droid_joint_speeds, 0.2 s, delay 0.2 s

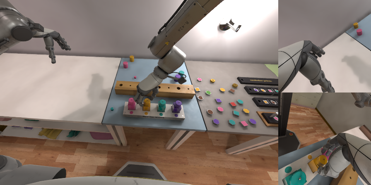R joints 130 26 -137 108 -150 -34 -123, 450 -6 93, 1 1 -100, -49 87 0, 44, tips 14 21 134, 26 80 135, 6 81 135, -11 44 71. L joints 35 78 -14 118 68 -82 41, 608 441 234, 0 0 -100, -100 0 0, 104, tips 9 10 133, 25 -112 135, 6 -113 135, -11 -113 131. Torso joints 625. Base. Camera 131 9 539, 64 5 -77, 7 -100 0

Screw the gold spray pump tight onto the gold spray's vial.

[0.00, 0.00, 0.00, -0.01, 0.00, 0.00, 0.00, 0.58, 0.000, 0.000, 0.000, 0.000, 0.000, 0.000, 0.000, 0.000, 0.000, 0.000, 0.000, 0.000, 0.00, 0.00, 0.00, -0.01, 0.00, 0.00, -0.01, 0.00, 0.000, 0.000, 0.000, 0.000, 0.000, 0.000, 0.000, 0.000, 0.000, 0.000, 0.000, 0.000, 0.000, 0.000, 0.000, 0.00]
